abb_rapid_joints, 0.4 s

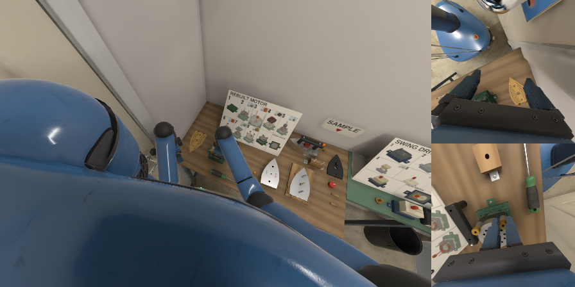R joints -47 21 74 0 -95 -37, 412 137 105, 1 0 -100, -99 11 -1, 16. L joints 32 -14 125 0 -111 -70, 298 351 157, 1 0 -100, 61 79 0, 94. Torso joints 817. Base. Camera 87 26 903, 41 19 -89, 42 -91 0
T_ROB_R: MoveAbsJ [-46.8,20.9,74.4,-0.2,-94.9,-36.9], vmax, fine, tool0;
T_ROB_R: g_MoveTo 16.3;
T_ROB_L: MoveAbsJ [32.1,-14.3,125.4,0.3,-110.8,-69.6], vmax, fine, tool0;
T_ROB_L: g_MoveTo 93.8;
Set_torso [817.3];
Set_base [0.0,0.0,0.0];

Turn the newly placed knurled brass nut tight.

T_ROB_R: MoveAbsJ [-47.0,21.4,73.6,-0.6,-94.8,18.6], vmax, fine, tool0;
T_ROB_R: g_MoveTo 9.4;
T_ROB_L: MoveAbsJ [32.1,-14.2,125.2,0.3,-110.8,-69.7], vmax, fine, tool0;
Set_base [0.0,0.1,0.0];
